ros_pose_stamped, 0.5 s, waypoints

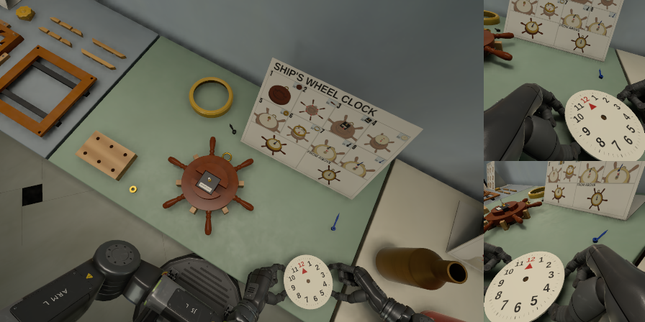R 425 -303 25, -38 64 -67, 86 51 0, 29, tips 15 16 124, 15 77 125, 6 43 74, -10 40 66, -22 39 59. L 354 -183 25, 37 -64 -67, -87 -50 0, 29, tips 15 -16 124, 15 -78 126, 6 -43 74, -9 -40 66, -21 -39 60. Base. Camera 361 9 788, 30 11 -95, 50 -86 6
right_pose: {position: {x: 0.4253, y: -0.3029, z: 0.0250}, orientation: {x: -0.454, y: -0.793, z: -0.201, w: 0.354}}
right_gripper: {position: 0.0290}
right_thumb: {thumb_x: 0.0152, thumb_y: 0.0164, thumb_z: 0.1242}
right_index: {index_x: 0.0153, index_y: 0.0773, index_z: 0.1251}
right_middle: {middle_x: 0.0061, middle_y: 0.0435, middle_z: 0.0745}
right_ring: {ring_x: -0.0100, ring_y: 0.0401, ring_z: 0.0662}
right_little: {little_x: -0.0215, little_y: 0.0387, little_z: 0.0592}
left_pose: {position: {x: 0.3545, y: -0.1830, z: 0.0249}, orientation: {x: 0.791, y: -0.457, z: 0.352, w: 0.203}}
left_gripper: {position: 0.0291}
left_thumb: {thumb_x: 0.0151, thumb_y: -0.0163, thumb_z: 0.1244}
left_index: {index_x: 0.0147, index_y: -0.0776, index_z: 0.1256}
left_middle: {middle_x: 0.0061, middle_y: -0.0431, middle_z: 0.0742}
left_ring: {ring_x: -0.0095, ring_y: -0.0400, ring_z: 0.0664}
left_little: {little_x: -0.0214, little_y: -0.0394, little_z: 0.0596}
base: {forward: 0.0000, left: 0.0000, turn_left: 0.000}

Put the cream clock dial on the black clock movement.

right_pose: {position: {x: 0.4251, y: -0.3029, z: 0.0507}, orientation: {x: -0.456, y: -0.791, z: -0.206, w: 0.352}}
right_gripper: {position: 0.0294}
right_thumb: {thumb_x: 0.0151, thumb_y: 0.0158, thumb_z: 0.1243}
right_index: {index_x: 0.0153, index_y: 0.0778, index_z: 0.1252}
right_middle: {middle_x: 0.0061, middle_y: 0.0440, middle_z: 0.0748}
right_ring: {ring_x: -0.0104, ring_y: 0.0402, ring_z: 0.0662}
right_little: {little_x: -0.0213, little_y: 0.0386, little_z: 0.0593}
left_pose: {position: {x: 0.3540, y: -0.1838, z: 0.0503}, orientation: {x: 0.791, y: -0.458, z: 0.352, w: 0.203}}
left_gripper: {position: 0.0289}
left_thumb: {thumb_x: 0.0152, thumb_y: -0.0162, thumb_z: 0.1244}
left_index: {index_x: 0.0156, index_y: -0.0770, index_z: 0.1256}
left_middle: {middle_x: 0.0063, middle_y: -0.0432, middle_z: 0.0740}
left_ring: {ring_x: -0.0095, ring_y: -0.0400, ring_z: 0.0665}
left_little: {little_x: -0.0213, little_y: -0.0394, little_z: 0.0596}
base: {forward: -0.0007, left: 0.0006, turn_left: 0.000}
